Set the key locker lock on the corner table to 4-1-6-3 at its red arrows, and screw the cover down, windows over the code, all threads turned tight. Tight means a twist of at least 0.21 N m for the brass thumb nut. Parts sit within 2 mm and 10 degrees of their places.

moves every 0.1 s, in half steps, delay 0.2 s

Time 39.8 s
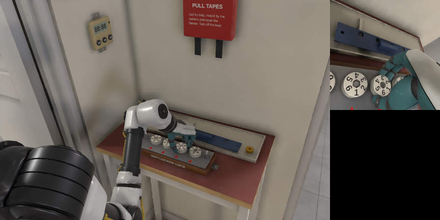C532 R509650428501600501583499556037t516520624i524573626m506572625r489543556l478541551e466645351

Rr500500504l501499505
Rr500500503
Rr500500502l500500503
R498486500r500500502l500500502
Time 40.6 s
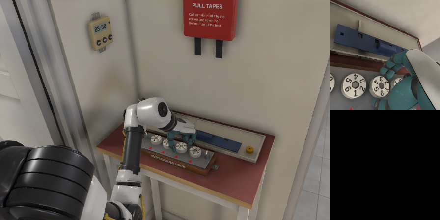C532 R509647429501600501583499556047t515516624i524578626m506578625r490541564l478540558e467645352

R549474541504568504500
R551488542504572504500r500499501l500499501
R551494540504574504500
R549494539504572502500
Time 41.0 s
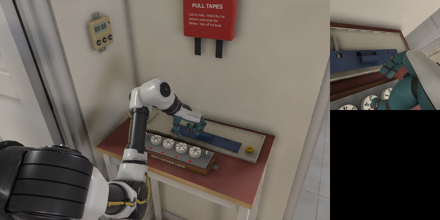C532 R517640435498600503597501523047t515516624i524578626m506578625r490541566l479540559e471636366

R547496537506568500500
R538498531506558500500
R526500520504542500500
R515500511502524500500
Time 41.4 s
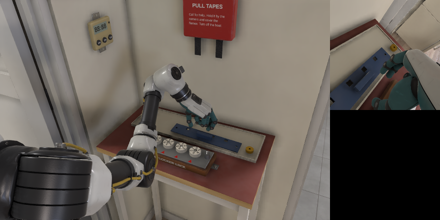C532 R527639443498600506597503476047t515516624i524578626m506578625r490540566l478539560e476622380

R506498504502510500500
hold
hold
hold
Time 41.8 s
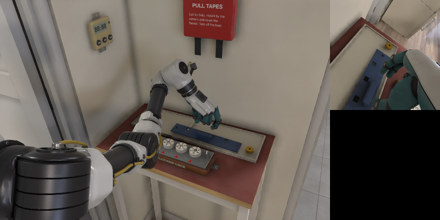C532 R532640448500600509587504451047t515516624i524578626m506578625r490540566l478539560e478614385

Ri500501500m500499500
Rt499494501i498507501m499492497
Rt499485501i495517501m499477482
Rt500477499i493523499m499469463
Rt501478498i494520497m500475458
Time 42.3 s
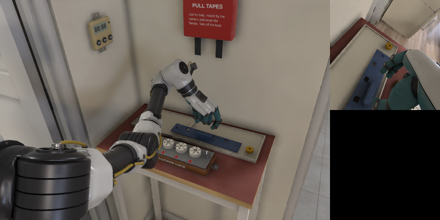C532 R532640448500600509587505451048t515514625i524580626m506576625r490540566l478539560e478614385

Ri496511497m501489468
Rm501497488
Rm501500494
hold
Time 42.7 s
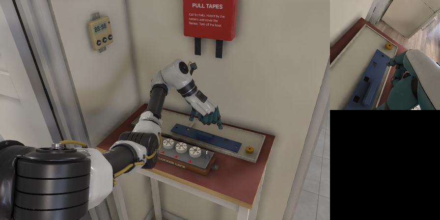C532 R532640448500600509587505451067t515491624i517604625m505544585r490540566l478539560e478614385

R496502498t499516502i499490502
R496512498i499489502
R496520498502500498500i500488501
R496524498t501500500i500497500r500500499
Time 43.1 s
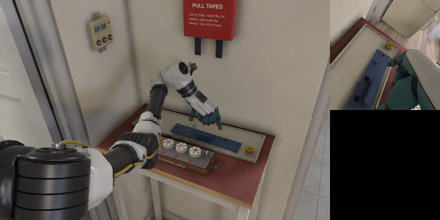C532 R532640448500600509587505451068t515491624i515603624m506544575r490540566l478539560e478614385

R496528498502500498500t500507501i500490501m500500498r500501498l501501498
R496530498t500499500i500499500m499500500r500501500l501500500
R496528500500500498500t500509500i500491500m500500499r500500499l500500499
R496526498500500498500t501515499i501486500m500500497r500500497l500500498
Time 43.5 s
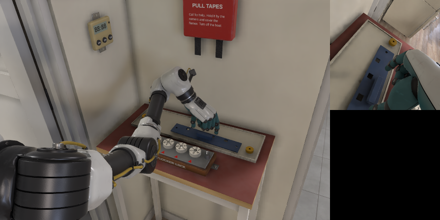C532 R532647448501599510587504451047t515504625i515589626m506544573r490540565l479539559e477616383

R498520498t500497499i500501499m500500501r500500501l500500501
R498514498t500494499l500500501
R498512498t500492499i500508499r500500502
Rt500497500i500503500
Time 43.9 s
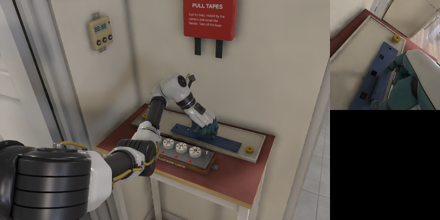C532 R532652448502599510587503451040t515509625i515585626m506544573r490540565l479539559e477618382

Rt500499500
hold
Rt500501500
Rt500510500i500490500
R498496498t500512500i500489500
Rt500511500i500489500
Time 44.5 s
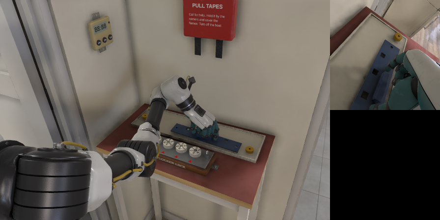C532 R532654448502599510587503451048t515504624i515590626m506544575r490540566l478539559e477618382

Rt500501500i500499500
Rt500508499i501491499m500500497r500500498l501501498
Rt501517498i502482498r500500497
Rt501520497i502479497m500500497l501501497
R498498498t501523497i502477496m500500497r500500497
Rm500500497r500500497l500500498
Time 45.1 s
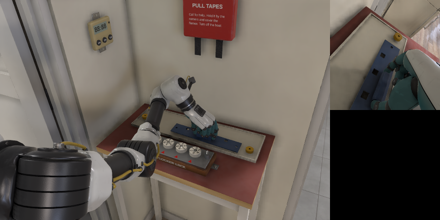C532 R532654448502599510587503451036t515511624i515582625m506544572r490540564l479540558e476618382

Ri502477496m500500497l500500498
R498488498m500500497r500500497l500500498
R496466498
R494438496500494500500t502523496m500500497r500501497l500501498
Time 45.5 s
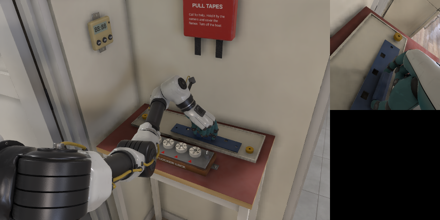C532 R532654448502599510587503451035t515512624i515581625m506544569r490540561l479540555e477618382

R485410491500480500500
R473412484500460498500m501500497r500501498l500501498
R458440479500438498500
R450474478500426500500
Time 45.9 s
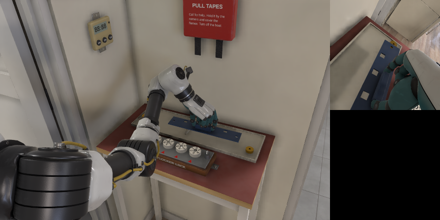C532 R530640447501599511592503460035t515512624i515581625m506544565r490541558l478541553e477618382

R452488479500428500500m500501499r500501499l500501499
R460494481500438498500
R471496486500454498500
R481496491500472500500
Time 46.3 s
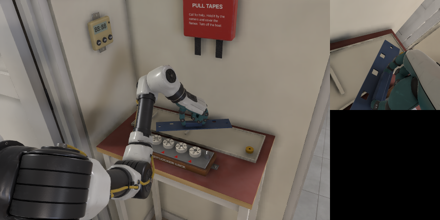C532 R520635443496599510599503510035t515512624i515581625m507544563r490542557l478542551e473629374

hold
R496496496
hold
hold
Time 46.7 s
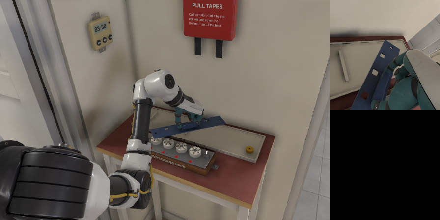C532 R517636441495599509596503527036t515512624i515581625m507545563r490542556l478542551e472633369

R498490498
R498480498502500500500e504486500
R498464500e504468498
R498450498e502452498
R498442498e502446500
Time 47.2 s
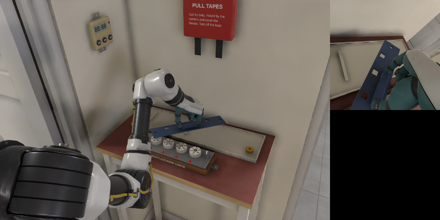C532 R517634441495599509596503527036t515512624i515581625m507545563r490542556l478542551e472633369

R498444498e502448500
R498452498e502452498
R498458498e502456496
R498460498e502456496
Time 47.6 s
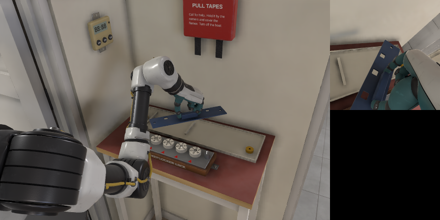C532 R517623441495599510596502527036t515512624i515581625m507545563r490542556l478542551e472622369

R496458498e502456496
R496456498e502456498
R498456498e502456498
R498460498e504458496
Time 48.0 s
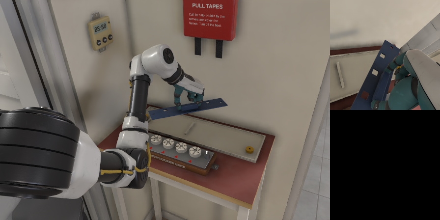C532 R517615441495599510596502527036t515512624i515581625m507545563r490542556l478542551e472613369

R498472498e502464494
R498486498
hold
hold
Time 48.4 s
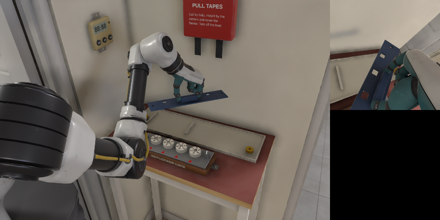C532 R517607441495599510596502527036t515512624i515581625m507545563r490542556l478542551e472604368

hold
hold
R494496496500484500500
R491502493500464500500
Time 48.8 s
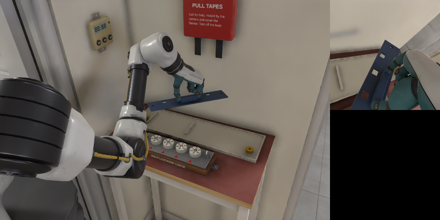C532 R517608441495599510596503527036t515512624i515581625m507545563r490542556l478542551e472604368

R487508491500444500500
R485512489500428500500
R483514489502418500500
R483516489502414500500
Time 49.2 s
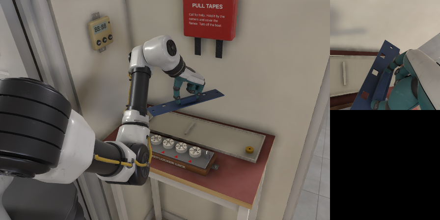C532 R516609441493599508587503549036t515512624i515581625m507545563r490542556l478542551e475606363

R481518489502412500500
R481518489502412500500
R479520489502414502500
R481522489502414502500
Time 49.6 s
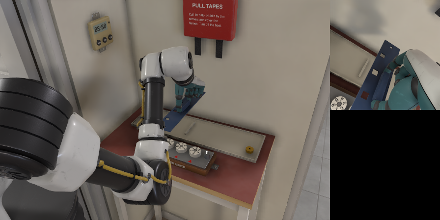C532 R513614438490599502542502591036t515512624i515581625m507545563r490542556l478542551e488609351

R481526489502414502500
R481528489500414502500
R481532489500414502500
R481536491500416502500
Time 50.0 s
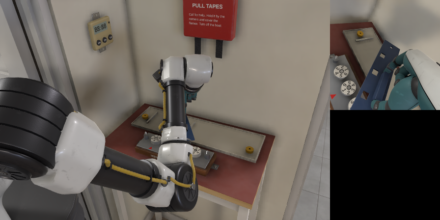C532 R509620436490599497481502598036t515512624i515581625m507545563r490542556l478542551e500606346

R481546491500420502500
R481552491502426502500
R487548493502450502500
R492540495500472502500
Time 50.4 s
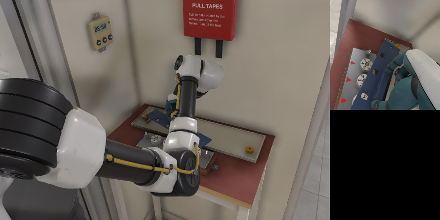C532 R506629434493599491427501569036t515512624i515581625m507545563r490542556l478542551e500601353

R498522496
R498504498
hold
R498494498500500498500
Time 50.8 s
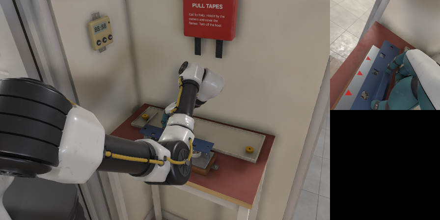C532 R504638433494599490412500548036t515512624i515581625m507545563r490542556l478542551e497600358

hold
hold
hold
R496496500498500502500
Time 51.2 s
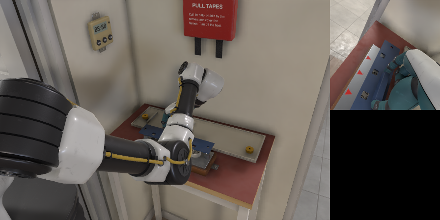C532 R505638433495599490412501548036t515512624i515581625m507545563r490542556l478542551e497600358

R496496502496500504500
R498500502496500502500
R498504500
R498506498
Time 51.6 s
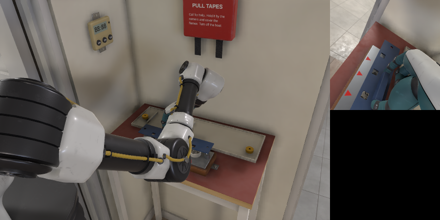C532 R504639434493599488412500548036t515512624i515581625m507545563r490542556l478542551e497599359

R498506498
R498506498
R498506498
R498506498
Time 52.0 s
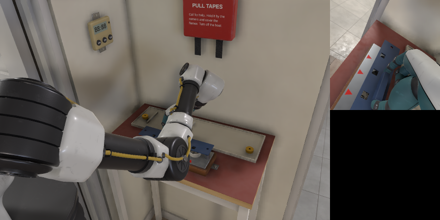C532 R504641434493599487413500548036t515512624i515581625m507545563r490542556l478542551e496599360

R498506498
R496506498
R496506498
R498506498
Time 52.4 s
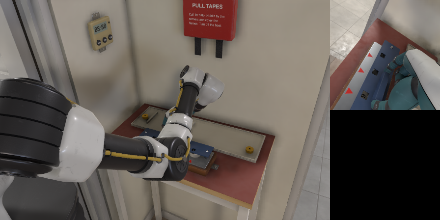C532 R505643434493599487413500548036t515512624i515581625m507545563r490542556l478542551e496599360

hold
hold
Rt502522497i501478497r500501499
R498496498t501510499i501490499r500501500
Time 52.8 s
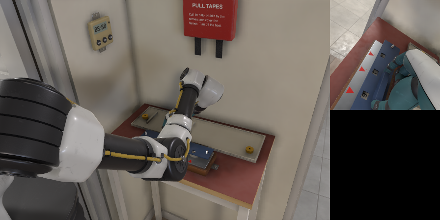C532 R504645434493599487413500548036t515512624i515581625m507545563r490542556l478542551e495600360

Rt500499500i501500500r500499500
Rt500497500i501502500r500499500
Rt500496500i500504500
Rt500493500i500508500m500499503r500499502l500499502
Rm500499507r500499506l500499503
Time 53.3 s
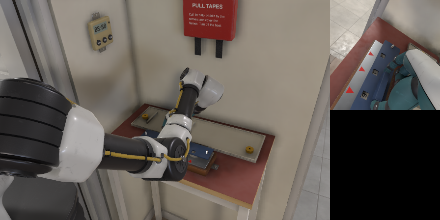C532 R504645434493599487412500548038t516511624i515582625m507545563r490542556l478542551e495600360

Rt500497500i500503500m500498507l501498505
Rm500500506l501499503
Rm499500505r500500502l501498504
R496494498r500500502
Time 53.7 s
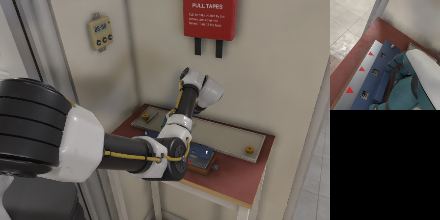C532 R505645434493599487413500548048t515504624i516590625m507543569r490541561l478541554e495599360

R498482498l500499503
R502464498500502500500r500500502
R532462494502518500500r500500502
R573476489504540498500
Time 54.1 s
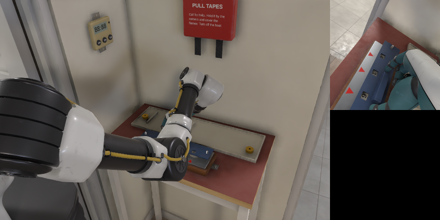C532 R504644434493599487412500548047t515504624i515589625m506543574r490541564l479539558e495599360

R603490484506558496500
R613496484506564496500
R615496486506564494500
R611496486503564492500
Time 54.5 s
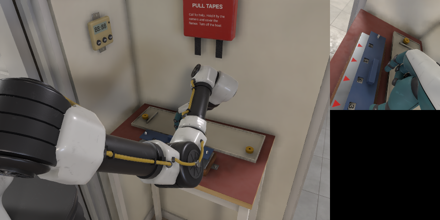C532 R518639433492599491428500569047t515504624i515589625m506543574r490541565l478539559e505598352

R611496486503564492500
R613496486503566492500r500500501
R609498488503562492500
R601498489501558492500
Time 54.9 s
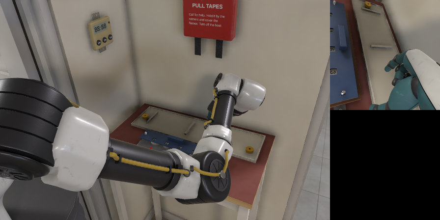C532 R543639430494600497467500594047t515504624i515589625m506543574r490541565l478539559e515595341

R583500490499548492500
R558502492500534494500
R532502496500520496500
hold
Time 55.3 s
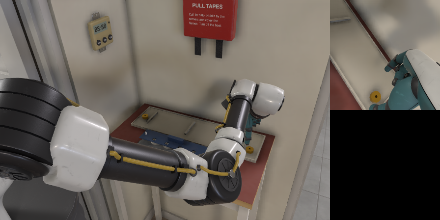C532 R565639428498600500508500600047t515504624i515589625m506543574r490541566l478539559e518593340

hold
hold
hold
hold
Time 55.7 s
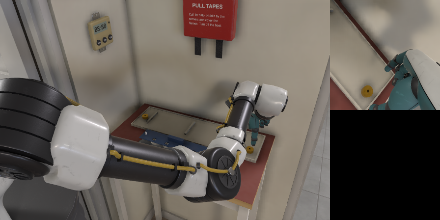C532 R569640428499600500517500599047t515504624i515589625m506543574r490541566l478539559e518592340

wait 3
Rt500498500i501503500m500500505
Rt500493500i503509500m499503523
Rt500487500i506514500m499525544
Rt500486499i506513499m501558544
Ri503506499m501559527
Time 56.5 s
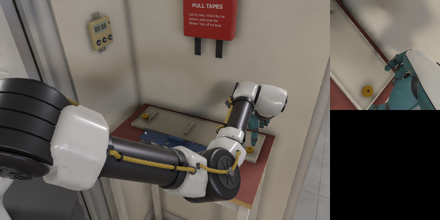C532 R569640428500600500517500599048t515503624i516591626m506543577r490541566l478539559e518593340

Rt500496499i503503500m501535507
Rm501515500
R498496496
R498498496t500506501i500492501m500493500
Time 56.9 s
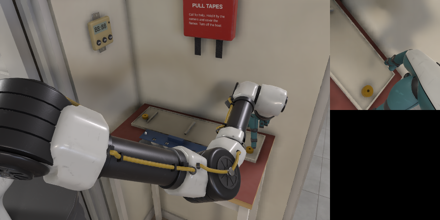C532 R569640428500600500517500599096t515489623i522603625m506598626r490541566l478539559e518593340

R498504498t500511501i500484501m500489499
R496510498t500515501i500485501m500490499
R496514498t500513500i500488500m500489500
R496518498t500512500i500488500m500488500
